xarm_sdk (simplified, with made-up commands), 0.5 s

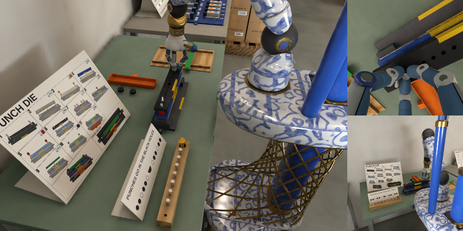R 420 -107 938, 2 2 -100, 87 50 3, 6, tips 0 -10 146, 10 6 146, -11 6 146. Base. Camera 233 854 1530, 15 -73 -66, -98 -20 0
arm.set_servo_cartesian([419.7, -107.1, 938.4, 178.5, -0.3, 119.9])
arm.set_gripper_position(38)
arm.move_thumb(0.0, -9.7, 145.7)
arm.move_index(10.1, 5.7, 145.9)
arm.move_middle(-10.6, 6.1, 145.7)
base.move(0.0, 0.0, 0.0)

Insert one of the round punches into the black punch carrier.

arm.set_servo_cartesian([419.7, -106.6, 936.3, 178.4, -0.2, 119.9])
arm.set_gripper_position(0)
arm.move_thumb(0.0, -10.7, 145.7)
arm.move_index(11.2, 5.7, 146.0)
arm.move_middle(-11.6, 6.1, 145.7)
base.move(0.0, 0.2, 0.0)
